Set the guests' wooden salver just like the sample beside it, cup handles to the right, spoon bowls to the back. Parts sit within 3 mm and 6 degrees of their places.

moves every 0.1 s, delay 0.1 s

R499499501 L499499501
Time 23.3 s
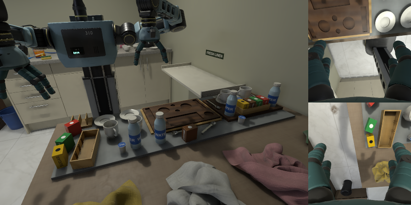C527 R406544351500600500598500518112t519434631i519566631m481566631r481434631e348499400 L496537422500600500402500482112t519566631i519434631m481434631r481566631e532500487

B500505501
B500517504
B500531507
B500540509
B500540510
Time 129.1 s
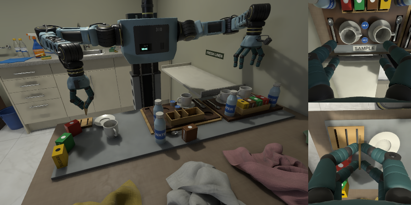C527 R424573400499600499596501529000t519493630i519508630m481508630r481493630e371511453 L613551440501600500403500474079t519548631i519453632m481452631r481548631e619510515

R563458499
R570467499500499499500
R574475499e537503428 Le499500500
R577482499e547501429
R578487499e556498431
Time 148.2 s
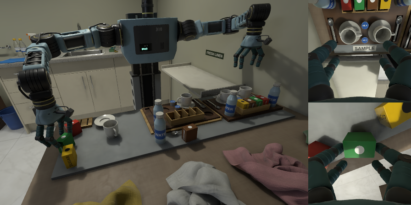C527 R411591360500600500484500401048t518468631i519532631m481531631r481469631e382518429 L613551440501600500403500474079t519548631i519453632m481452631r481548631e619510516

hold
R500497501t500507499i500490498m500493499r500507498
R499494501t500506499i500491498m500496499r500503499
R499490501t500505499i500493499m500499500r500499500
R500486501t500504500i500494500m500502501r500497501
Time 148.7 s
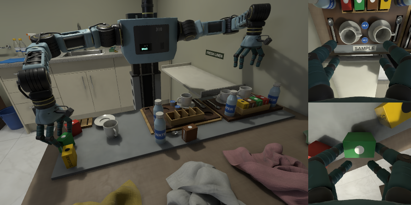C527 R411590360500600500484500401046t518469631i519531631m481522630r481478630e382518430 L613551440501600500403500474079t519548631i519453632m481452631r481548631e619510516

R500485501t500503500i500495500m500504501r500496501
R500485501t500502500i500496500m500504501
R500490501i500496499r500497500
Rm500502500
Rm500502500r500498500
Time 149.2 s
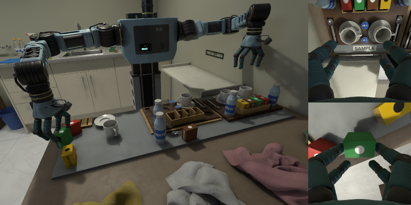C527 R411585360500600500484500401047t518469631i519531632m481526631r481473631e381517430 L613551440500600500403500474079t519548631i519453632m481452631r481548631e619510516

Ri500497499
Ri500496499
R500497501t500503499i500494499m500499500r500501500
R501488501t500504499i500493499m500498500r500502500
R504477502500499500500m500497500r500503500
R513462504500498500500
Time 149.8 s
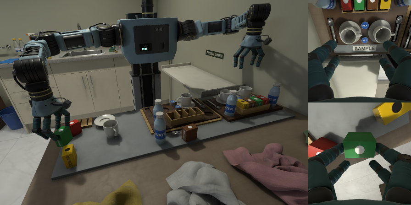C527 R412581361500600500484500401046t518469631i519531631m481526631r481474630e381517431 L613551440501600500403500474079t519548631i519453632m481452631r481548631e619510516

R524451507500496500500r500501500
R539448512500495500500t500503500i500495499m500501500r500499500
R553451515501494500500t500502500m500502500r500498500
R564459518501494500500i500496500
R570468520501493500500m500502500r500498500e518494475 Le499500499
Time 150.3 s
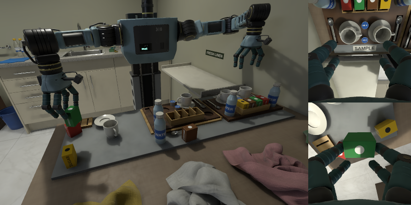C527 R429561366500600500492500400047t518469631i519531631m481526631r481473630e384514427 L613551440501600500403501474079t519548631i519453632m481452631r481548631e619510516

R573476521500493500500e522494472
R575482522500492499500i500495499m500499500r500501500e528493469
R577487522501491499500t500504500i500494499
R578491523501491499500i500493499m500498500r500502500
R578493523501491499500t500504499i500494499
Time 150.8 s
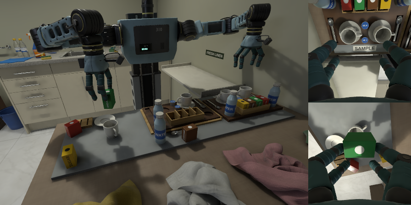C527 R461553376500600500504500400046t518469631i519531631m481526631r481474630e396512415 L613551440501600500403501474079t519548631i519453632m481452631r481548631e619510516

R578496523500491499500t500503499i500495499r500500501
R578498523500491499500m500501500r500499500
R578500523500491499500t500502500i500496500m500502500r500498500e560498472
R578503523500492499500e562497477
R577506523500492499500e566497482
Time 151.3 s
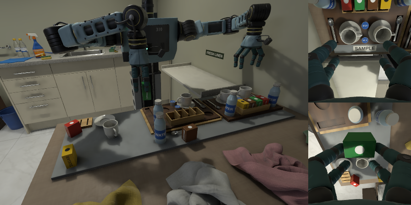C527 R494552387499600500516500401047t518469631i519531631m481527631r481473631e420511402 L613551440501600500403501474079t519548631i519453632m481452631r481548631e619510516

R576512522500492499500i500495499e569501487
R575516522500493499500t500504499i500494499m500499500r500501500e568504493 Le500500499
R570526521500493499500m500498500r500502500e565510498
R563535519500494498500e558513503
R547541514500495498500e544517506
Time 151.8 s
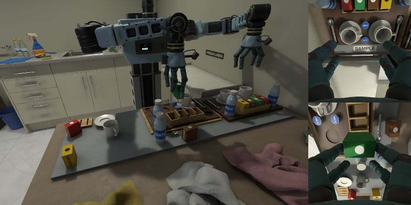C527 R525561397499600501527501404046t518469631i519531631m481526631r481474631e449513401 L614551440500600500403500474079t519548631i519453632m481452631r481548631e619510516

R530543510t500503500i500495499m500501500 Le500498499
R515537506499498499500i500496499r500499500
R505529503t500502500m500502500r500498500
R501516501
Ri500496500
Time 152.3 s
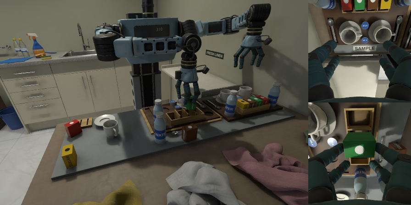C527 R533575399499600500530501405047t518469631i519531631m481527631r481473631e457520403 L613551440500600500403500474079t519548631i519453632m481452631r481548631e619510516

R499502501500500499500t500503500i500495500m500499500r500501500
Rt500504499i500494499m500498499
Ri500493499r500502500
Ri500494499m500499500
Rt500503500
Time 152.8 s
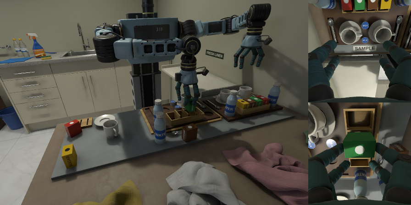C527 R533576399500600500530500405046t518469631i519531631m481525630r481474631e456520403 L614551440500600500403500474079t519548631i519453632m481452631r481548631e619510516

Ri500495499m500501501r500499500
R498500500
Rt500503500i500496499m500501500
Rm500501500r500498500
Rt500502499i500497499
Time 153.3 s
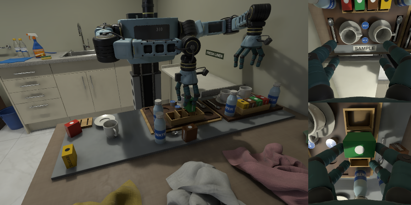C527 R533576399500600500530500405047t518469631i519531631m481527631r481473631e456520403 L614551440500600500403500474079t519548631i519453632m481452631r481548631e619510516

R499499501m500501500
Ri500496500
R498499501t500505499i500492499m500497499r500504499
R498500501t500506500i500489499m500494499r500506499
R497503501t500507499i500489498m500494499r500507499
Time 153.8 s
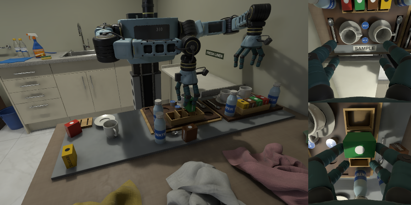C527 R533576399500600500530500405046t518469631i519531631m481525630r481474630e456520403 L614551440500600500403500474079t519548631i519453632m481452631r481548631e619510516

R498506501t500506499i500490498r500504499
R498509501500499500500t500505499i500493499m500501500r500499500
R499512501t500503500i500494499m500503501r500497501
R499513501i500495499m500504501r500496501e501504501
R499512501t500502500i500496499m500504501r500496501e501503501
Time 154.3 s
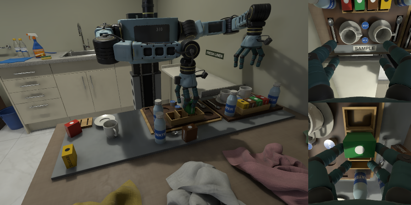C527 R532580399500600501531501405046t518469631i519531631m481524630r481476630e456522403 L614551440500600500403500474079t519548631i519453632m481452631r481548631e619510516

R499508501e502500500
Ri500497499r500497500e501500500
R498501501i500497500m500502500
Ri500496500m500501500r500499500
Rt500503500i500494500m500499500r500501500
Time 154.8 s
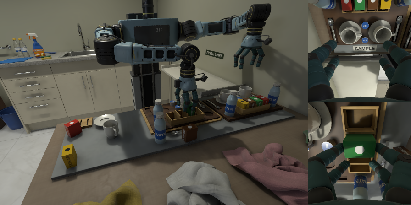C527 R532583399500600500531501405047t518469631i519532631m481527631r481472631e456522403 L614551440500600500403500474079t519548631i519453632m481452631r481548631e619510516

Rt500504500i500492499m500497500r500503500
R499502501t500505499m500497499r500504499
R499506501t500504499i500494499r500502500
R499510501i500495499m500501500r500499500
R499512500t500503499
R499511500t500502500i500496500m500503501
